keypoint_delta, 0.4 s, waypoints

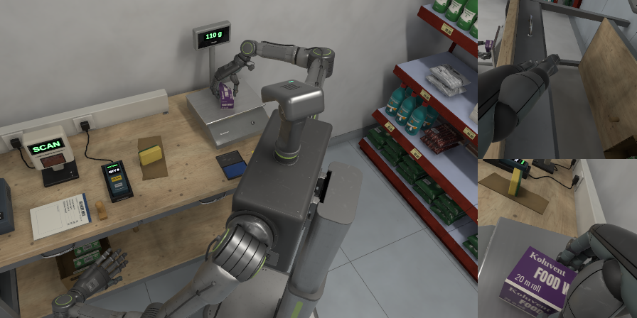R -5 1187 1427, 2 99 -14, -99 -1 -17, 60, tips 19 14 148, 25 92 149, 4 92 149, -15 91 145, -33 91 130. L -478 1451 637, -36 72 59, -79 10 -60, 36, tips 66 -123 89, 32 -171 115, 5 -183 121, -21 -173 116, -47 -146 102. Camera 2230, 4 76 65, 100 -5 0

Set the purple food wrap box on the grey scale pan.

R500500500523500504476500496t499490500i500514500m500514500r500515500l500518499 L500500500t500500501i500500500m500500500r500500500
